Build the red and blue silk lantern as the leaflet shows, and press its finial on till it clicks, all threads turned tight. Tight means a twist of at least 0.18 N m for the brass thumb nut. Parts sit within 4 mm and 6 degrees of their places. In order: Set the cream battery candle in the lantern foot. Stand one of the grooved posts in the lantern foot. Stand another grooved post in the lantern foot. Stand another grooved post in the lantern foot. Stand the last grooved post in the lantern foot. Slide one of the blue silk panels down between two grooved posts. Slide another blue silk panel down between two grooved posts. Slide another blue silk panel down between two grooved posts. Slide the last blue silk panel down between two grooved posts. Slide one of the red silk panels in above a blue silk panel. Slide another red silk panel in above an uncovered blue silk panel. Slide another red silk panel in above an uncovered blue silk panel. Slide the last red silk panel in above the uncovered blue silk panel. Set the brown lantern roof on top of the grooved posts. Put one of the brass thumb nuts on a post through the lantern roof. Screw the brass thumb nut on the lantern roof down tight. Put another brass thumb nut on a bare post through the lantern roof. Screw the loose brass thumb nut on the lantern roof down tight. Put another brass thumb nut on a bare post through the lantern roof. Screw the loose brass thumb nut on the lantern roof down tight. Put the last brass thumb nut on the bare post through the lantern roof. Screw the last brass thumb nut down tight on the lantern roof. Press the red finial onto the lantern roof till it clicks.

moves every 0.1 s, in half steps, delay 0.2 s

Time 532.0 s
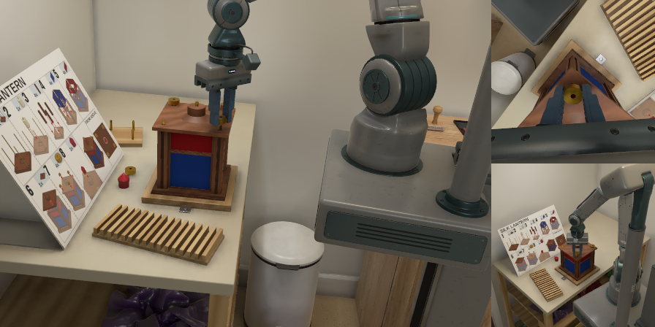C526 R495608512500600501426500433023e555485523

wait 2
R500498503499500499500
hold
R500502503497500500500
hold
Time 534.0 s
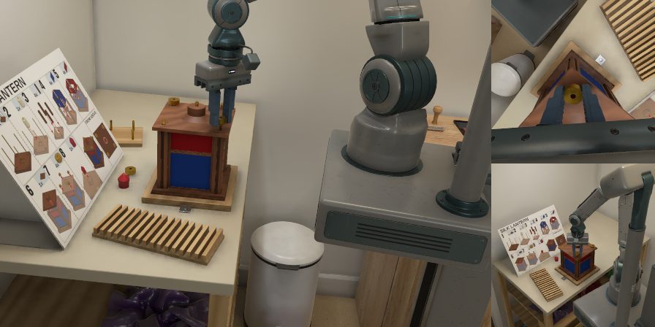C526 R495607512500600500426500433023e555485523

hold
hold
R501504501
R501508501501500499500
R500510500
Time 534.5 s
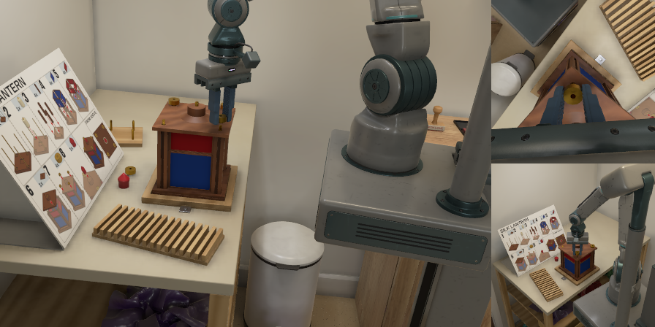C526 R495607512500600500426500433023e555485523

R499510499
R500510500
R500498500
hold
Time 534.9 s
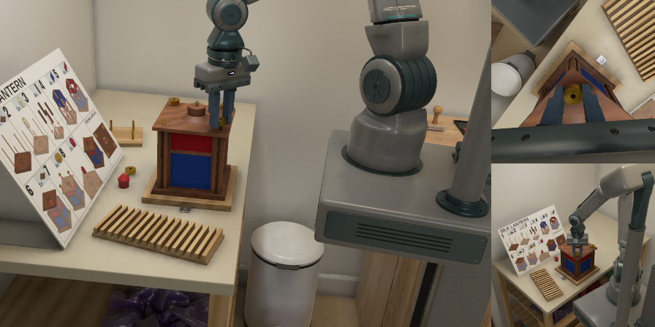C526 R495609512501600500426501433023e554486524

hold
hold
hold
hold
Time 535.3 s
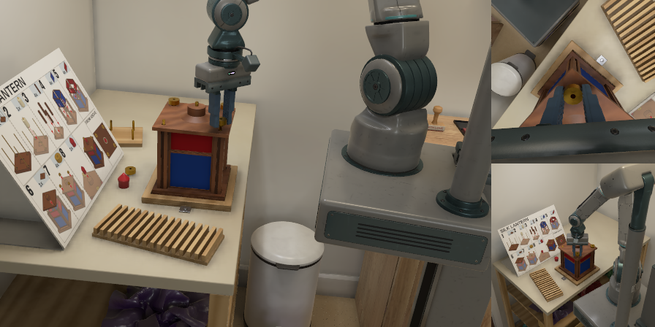C526 R495608512500600500426500433023e554486524

R500494500
R500490500
hold
hold
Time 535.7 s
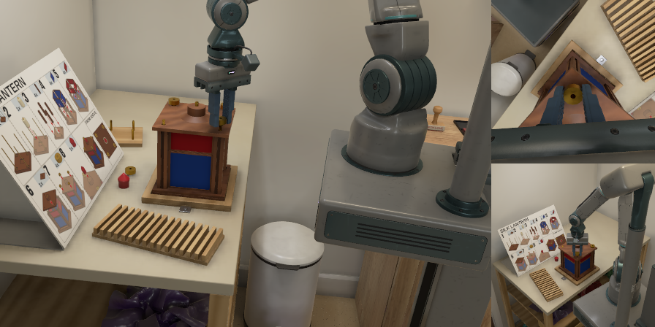C526 R495608512501600500426501433023e554486524

hold
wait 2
R500504500499500501500
R500510500
R500512500
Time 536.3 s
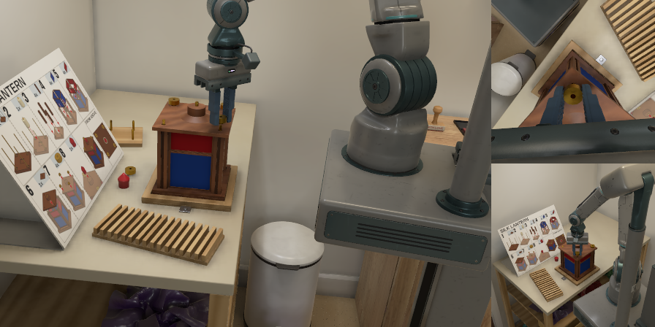C526 R495607512501600500426501433023e555485523

R500512500
R500512500
R500508500
R500504500
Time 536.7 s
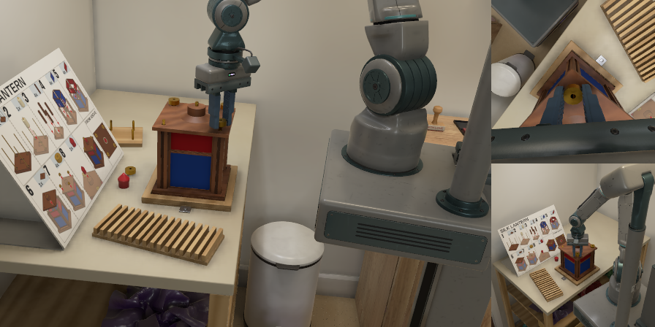C526 R495609512500600500426500433023e553486524

R500500500
hold
hold
hold
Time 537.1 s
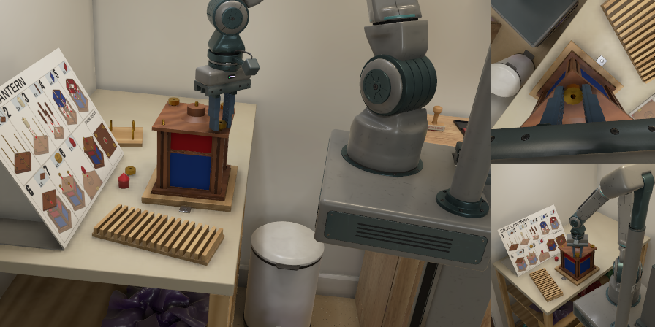C526 R495610512500600500426500433023e553486525

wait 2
R500500500500546500500
R500500500500594500500
R500500500501614499500
R500500500501616499500
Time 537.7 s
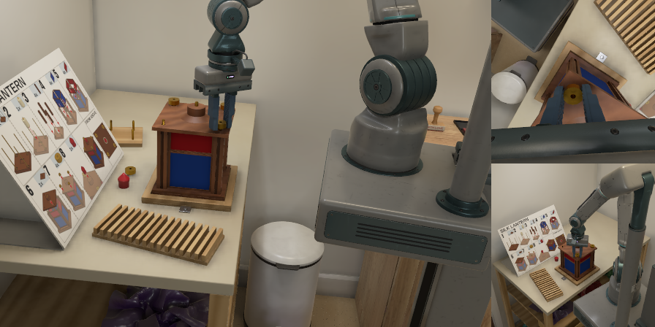C526 R495610512500600500418500443023e553486524

R500500500500616500500
R500500500500616500500
R500500500499616499500
R500500500499616499500
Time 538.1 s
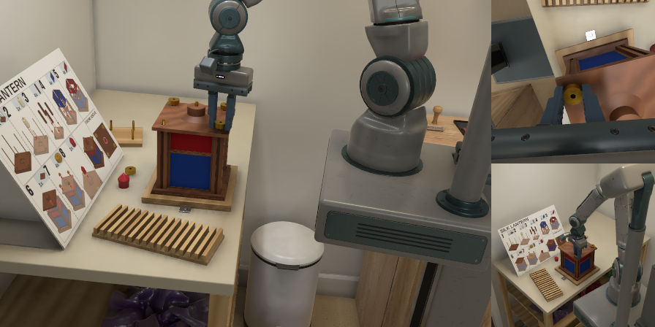C526 R495610512500600500403500524023e552485518

R500500500499616499500
R500500500499616499500
R500500500499616499500
R500500500499616499500
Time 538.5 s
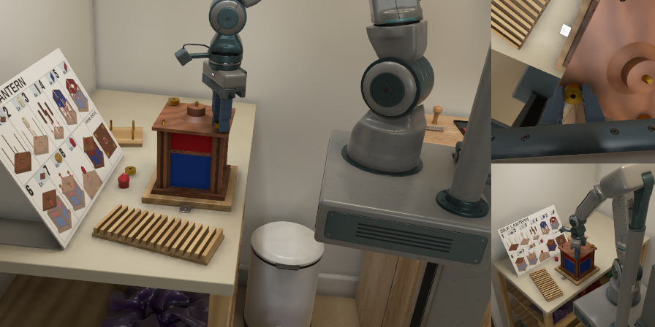C526 R495610512500600500464500593023e552484514

R500500500497616497500
R500500500497616497500
R500500500499616499500
R500500500500618500500
